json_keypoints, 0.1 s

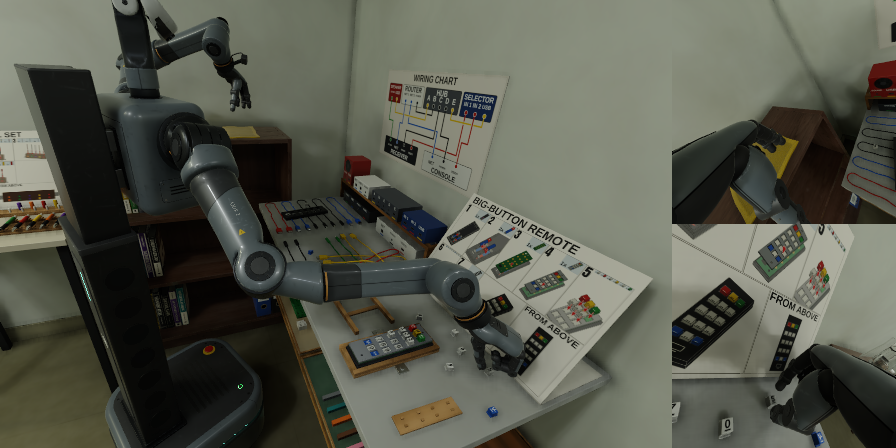R 338 -819 32, 5 -6 -100, 43 -90 7, 9, tips 16 28 124, 25 64 125, 6 44 75, -13 40 67. L 428 216 411, 0 0 -100, -82 -57 0, 96, tips 17 13 122, 29 -106 123, 6 -107 125, -18 -107 121. Camera -232 -870 555, 67 59 -44, 68 -73 6
{"right": {"points": [331.5, -812.0, 152.1, 331.5, -805.7, 31.3, 344.0, -831.9, 33.5], "thumb": [16.2, 28.4, 123.8], "index": [25.0, 64.0, 125.1], "middle": [5.6, 44.0, 74.8], "ring": [-13.1, 40.0, 66.7]}, "left": {"points": [428.3, 215.9, 530.6, 380.4, 183.0, 410.6, 475.9, 248.7, 410.5], "thumb": [16.9, 12.6, 122.0], "index": [29.1, -106.0, 123.5], "middle": [5.6, -106.9, 124.6], "ring": [-18.0, -107.0, 121.0]}}

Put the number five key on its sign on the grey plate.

{"right": {"points": [331.9, -811.3, 148.2, 332.0, -805.3, 27.5, 344.4, -831.2, 29.6], "thumb": [16.3, 28.9, 123.8], "index": [24.9, 64.0, 125.1], "middle": [5.6, 44.1, 74.0], "ring": [-13.1, 40.0, 66.8]}, "left": {"points": [428.7, 215.8, 530.4, 380.8, 182.9, 410.5, 476.4, 248.7, 410.3]}}
